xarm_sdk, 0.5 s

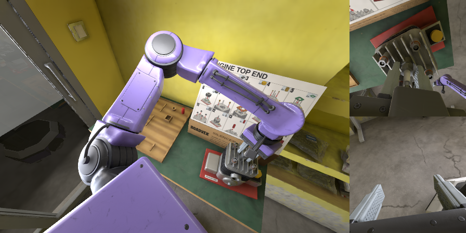R -101 -287 486, -82 0 -57, 0 100 0, 94. L 436 27 1033, 0 0 -100, -19 -98 0, 30. Base. Head 48 50. Camera 102 57 1489, 43 47 -77, 74 -68 0
right.set_servo_cartesian([-100.5, -286.9, 486.2, 179.8, -55.2, -179.8])
right.set_gripper_position(850)
left.set_servo_cartesian([435.7, 26.6, 1033.3, -179.8, 0.0, -10.8])
left.set_gripper_position(275)
base.move(0.0, 0.0, 0.0)
head.move(47.5, 50.0)

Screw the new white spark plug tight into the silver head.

right.set_servo_cartesian([-100.8, -286.9, 486.2, 179.8, -55.2, -179.8])
left.set_servo_cartesian([435.5, 27.2, 1033.2, -179.8, 0.0, -12.3])
left.set_gripper_position(4)
